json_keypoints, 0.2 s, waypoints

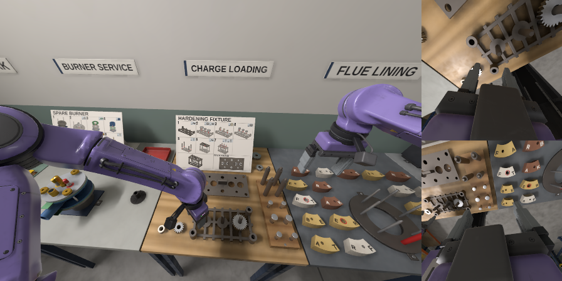R 440 -312 1143, 0 0 -100, 0 -100 0, 94. L 353 74 942, 0 -1 -100, -70 -71 1, 52. Base. Camera 136 5 1484, 77 5 -63, 7 -100 0
{"right": {"points": [439.7, -312.2, 1262.7, 439.7, -254.9, 1142.9, 439.9, -368.9, 1142.6]}, "left": {"points": [353.3, 74.7, 1062.4, 327.9, 48.4, 942.6, 378.4, 99.4, 942.2]}, "base": [0.0, 0.0, 0.000]}

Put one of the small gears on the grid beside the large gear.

{"right": {"points": [439.6, -311.5, 1262.9, 439.7, -254.5, 1143.0, 439.8, -368.5, 1142.9]}, "left": {"points": [345.7, 131.1, 1043.3, 317.7, 108.7, 923.3, 373.3, 154.0, 923.3]}, "base": [0.0, 0.0, 0.001]}
